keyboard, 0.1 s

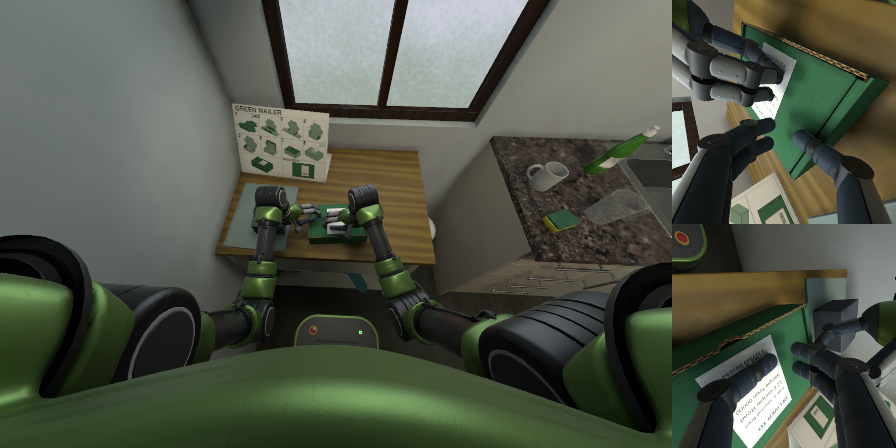R -24 769 402, -69 71 11, -70 -70 11, 15, tips 0 -16 145, 12 16 146, -12 16 146. L -85 766 441, 70 65 30, -60 76 -25, 19, tips 0 19 145, 12 -18 147, -12 -18 147. Base. Camera 864, 0 88 47, 100 0 0

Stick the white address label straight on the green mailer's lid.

R> d7 l1 z7 L> z28
